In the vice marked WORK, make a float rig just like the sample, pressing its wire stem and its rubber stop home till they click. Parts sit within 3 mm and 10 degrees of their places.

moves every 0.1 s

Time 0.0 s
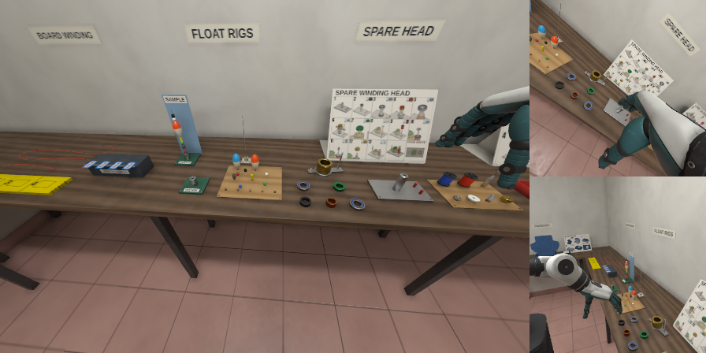C539 R590543312500600500503500600096t515488623i521606624m504606625r487607622l472604602e593486207 E502524

R499498499
R499496499
R499491498e502495499
R498485498501500500500e502488498
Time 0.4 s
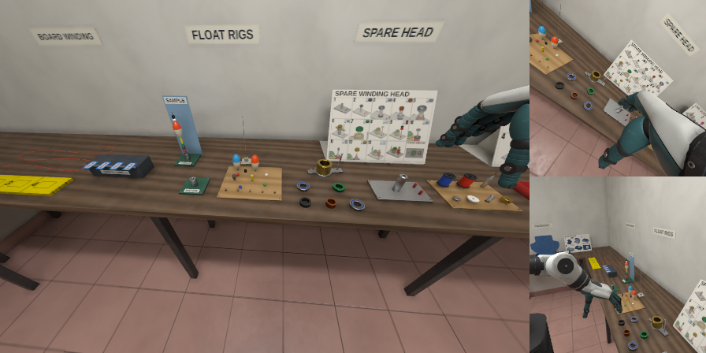C539 R590542313500600500503500600096t515488623i521606624m504606625r487607622l472604602e592487208 E502525

R498479497e501480498
R498477498e499475500
R499471497501500500500e497472499
R499462494502500499500e497472492
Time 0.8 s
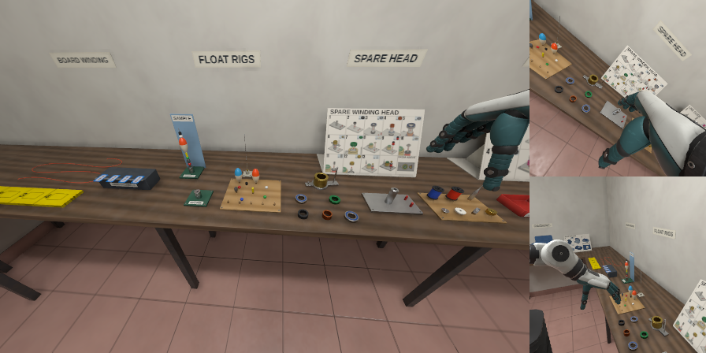C536 R590543318500600501503499600096t515488623i521606624m504606625r487607622l472604602e591487213 E502524

R499458490503500500500e499474486
R498460489504500500500e502476485
R498463490503500500500e503478486
R499463490503500500500e503477486
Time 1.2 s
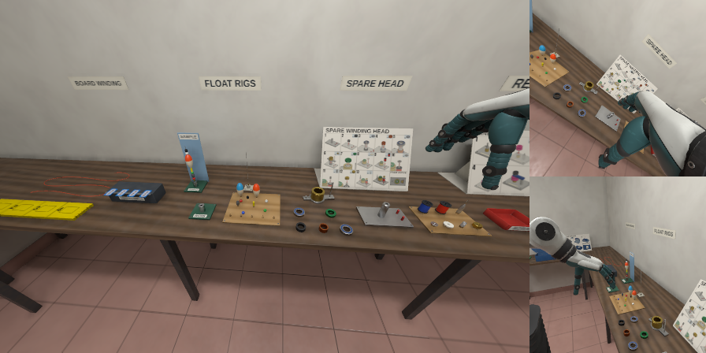C533 R590539320500600506503494600096t515488623i521606624m504606625r487607622l472604602e590489213 E502524

R499462490503500500500e503478486
R498462490503500500500e503479485
R498462490503500499500e503478486
R498462491503500499500e503478486
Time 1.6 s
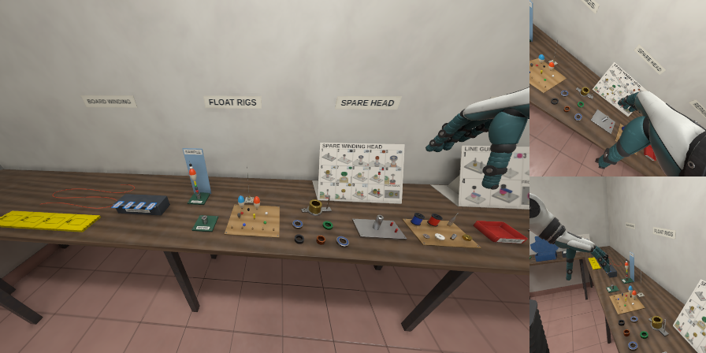C531 R590536322500599510503490599096t515488623i521606624m504606625r487607622l472604602e590490213 E502524

R498464491503500500500e504478487
R498465492503500500500e504479488
R498466492e504480489
R498466493502500500500e503478490
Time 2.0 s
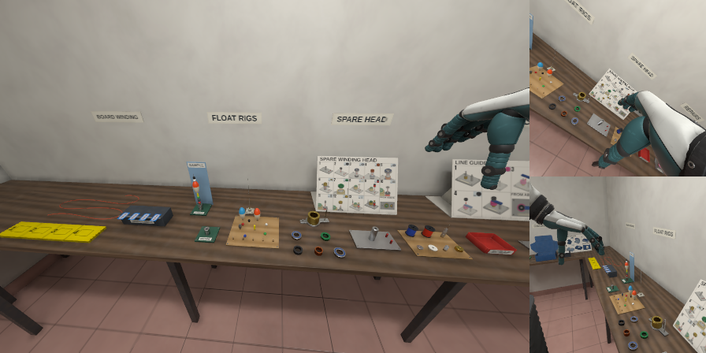C529 R590533323500599514503486599096t515488623i521606624m504606625r487607622l472604602e590491212 E502524

R498467493502500500500e504478490
R498467494502500500500e504479491
R498468494502500500500e504479491
R498468494e504479492
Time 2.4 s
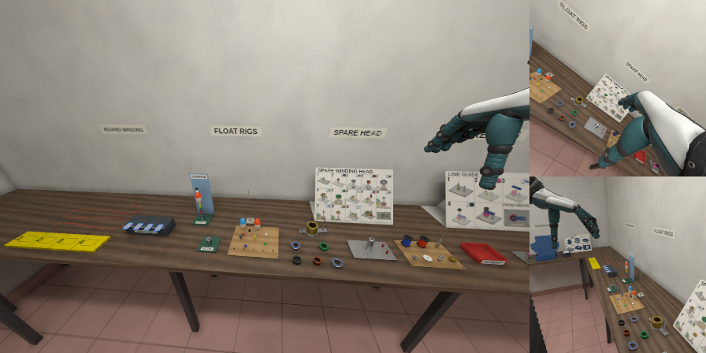C527 R590531325500599517503483599096t515488623i521606624m504606625r487607622l472604602e590492213 E502524

R498468495501500500500e504479492
R498470496501500499500e504478494
R498476497501500499500e509481495
R498483498e510488496
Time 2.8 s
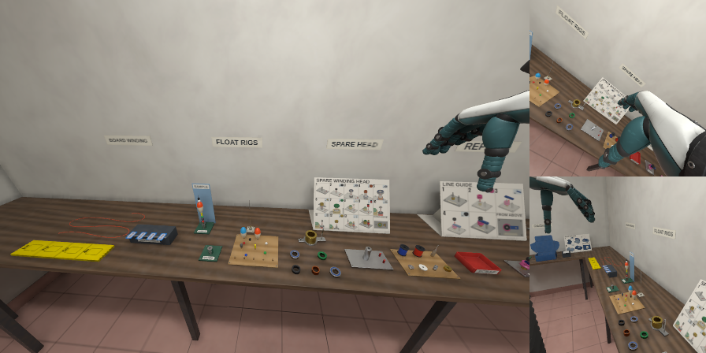C526 R590532326501598518503482598096t515488623i521606624m504606625r487607622l472604602e590493213 E502524

R499491500
R499496501
hold
hold
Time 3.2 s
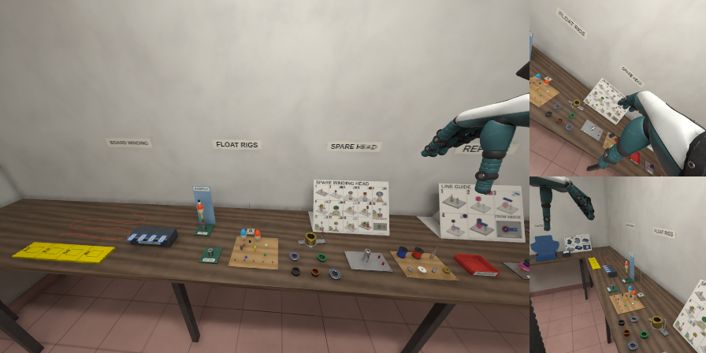C525 R590532326501598518503482598096t515488623i521606624m504606625r487607622l472604602e591492213 E502524

hold
hold
hold
B504504504
B511512512
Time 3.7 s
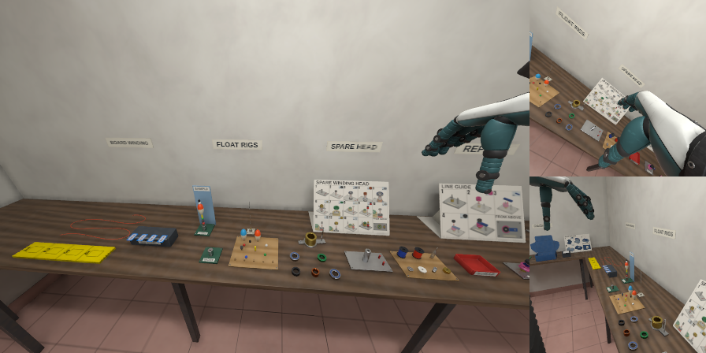C525 R590532326500598519503481598096t515488623i521606624m504606625r487607622l472604602e590492213 E502524

R496499503500500500500 B520521521
B528529529
B534537536
B539543541
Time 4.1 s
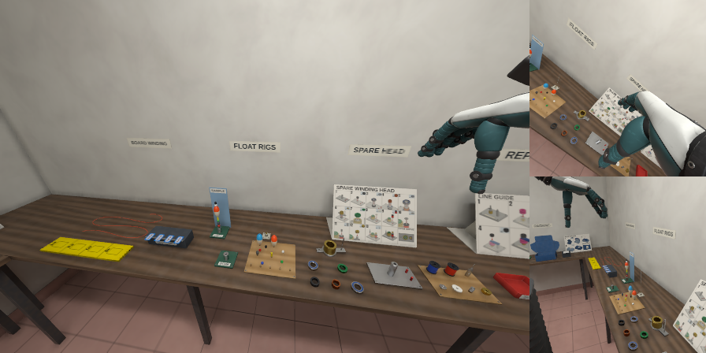C525 R589532327500598519503481598096t515488623i521606624m504606625r487607622l472604602e588491215 E502524

B543548545
B545550548
B545551549
B545550548
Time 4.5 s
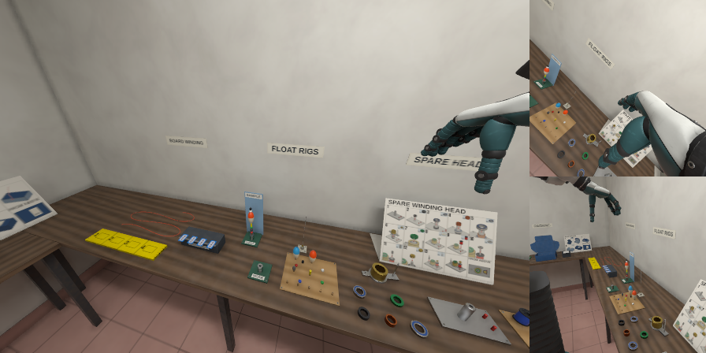C526 R590532326500598519503481598096t515488623i521606624m504606625r487607622l472604602e590492212 E502524

B543548546
B539543542
R500497498 B534538537
B528531530
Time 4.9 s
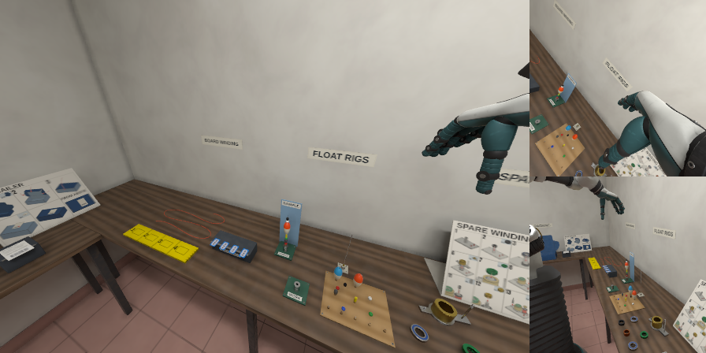C526 R590532326501598518503482598096t515488623i521606624m504606625r487607622l472604602e592493211 E502524

B521523522
B512513513
hold
hold
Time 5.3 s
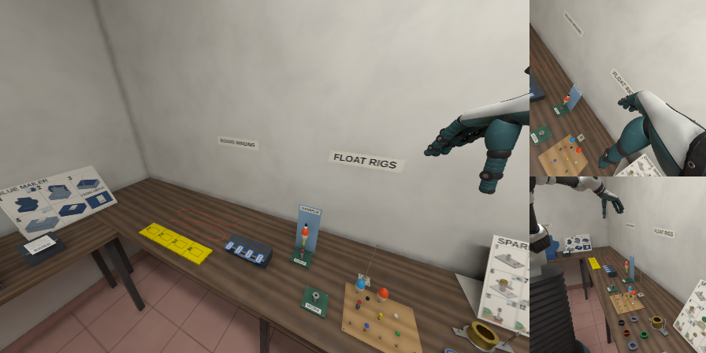C526 R591531325501598518503482598096t515488623i521606624m504606625r487607622l472604602e594493210 E502524

hold
hold
hold
hold
